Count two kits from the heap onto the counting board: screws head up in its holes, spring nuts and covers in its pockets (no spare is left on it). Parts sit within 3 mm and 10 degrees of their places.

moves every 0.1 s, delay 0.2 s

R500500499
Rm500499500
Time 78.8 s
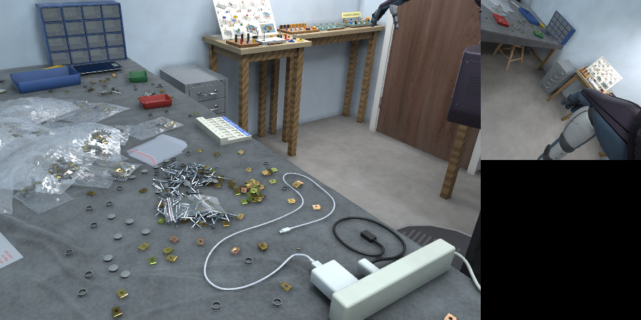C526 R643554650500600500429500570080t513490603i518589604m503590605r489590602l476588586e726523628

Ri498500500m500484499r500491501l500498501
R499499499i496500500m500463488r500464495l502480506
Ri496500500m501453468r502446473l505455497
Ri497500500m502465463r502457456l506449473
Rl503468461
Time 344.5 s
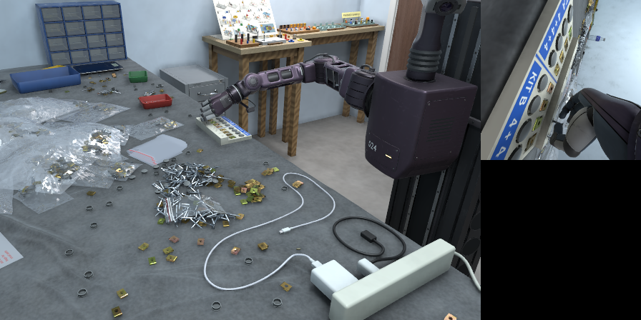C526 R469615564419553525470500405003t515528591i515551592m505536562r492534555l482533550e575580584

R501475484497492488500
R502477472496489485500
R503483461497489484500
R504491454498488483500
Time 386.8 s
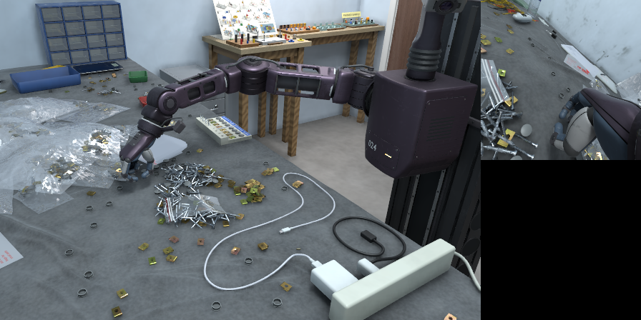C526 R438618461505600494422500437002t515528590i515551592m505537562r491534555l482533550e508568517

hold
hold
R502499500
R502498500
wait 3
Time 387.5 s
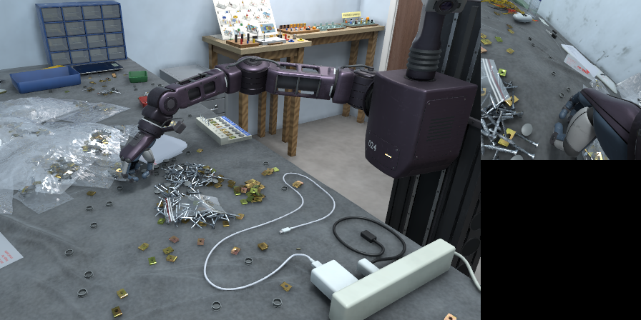C526 R439618461505600494422500437002t515528590i515551592m505537562r491534555l482533550e508567517

R505499505500501500500
R510500511500502500500
R515502518500502500500e505491527
R517505520500502500500e507491529
R515511516e506496523
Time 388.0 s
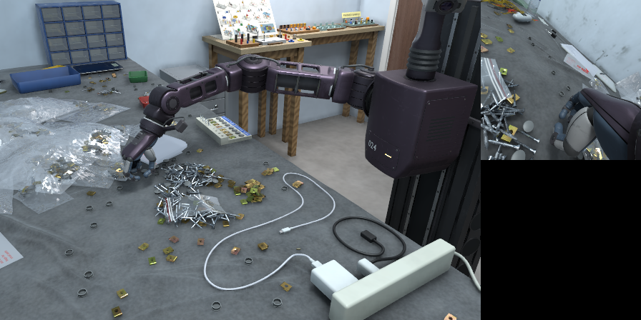C526 R441618464505600494421500438002t515528590i515551592m505537562r491534555l482533550e509566523

R511515510500501500500
R506515505
R503512502
R502509501
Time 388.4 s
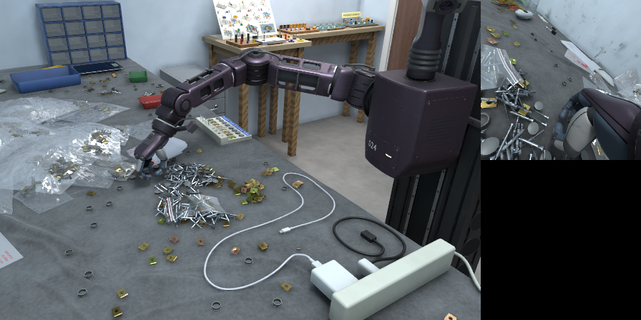C526 R446623469504600494420500439002t515528590i515551592m505537562r491534555l482533550e511565530

R502506499
R503503497
R505501495
R506500494
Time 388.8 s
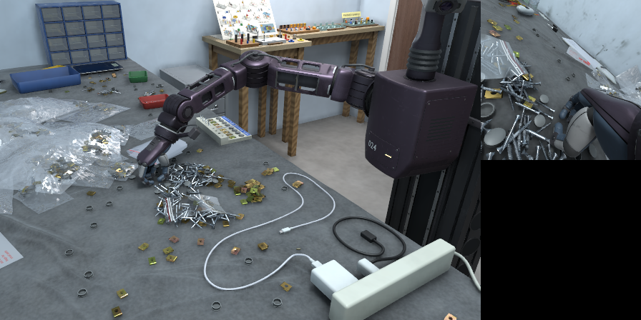C526 R446626469505600494420500439002t515528590i515551592m505537562r491534555l482533550e511567530

R507500493
R507500493t499500500
R507501493
Ri499500501
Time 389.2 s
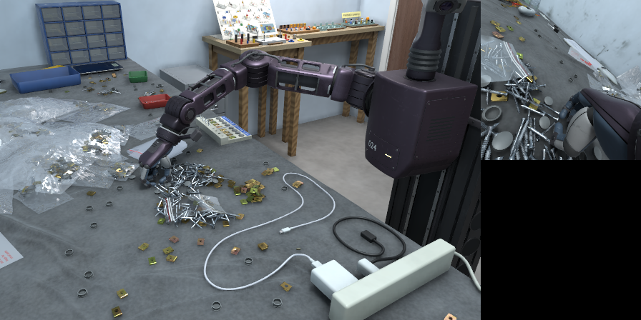C526 R448626467505600494420500439002t515529590i515551591m505537562r491534555l482533550e511566529

Rt500499501
hold
Rt501499501
hold
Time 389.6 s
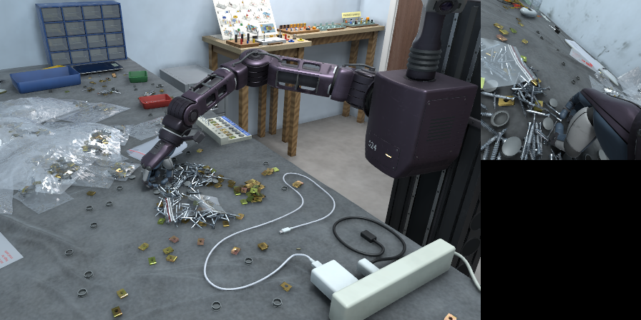C526 R449626466504600494420500439002t514529590i515550591m505537562r491534555l482533550e511565529

Ri499501501
Rt501501501i500498501
Rt500504500i500495500
Rt500505500i501495500
